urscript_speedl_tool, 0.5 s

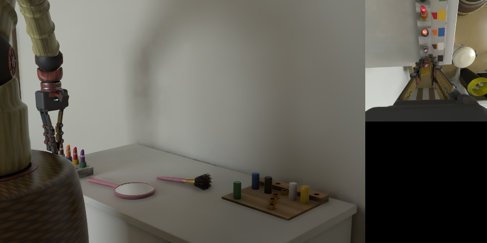R -414 411 1593, 1 100 0, -73 1 -69, 15. Base. Camera 477, 0 21 98, 100 1 0

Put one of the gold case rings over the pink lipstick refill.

speedl(in_tool([0.000, 0.000, 0.000, 0.00, 0.00, 0.00]), a=5)
rq_move(207)
set_base([0.000, 0.000, 0.000])
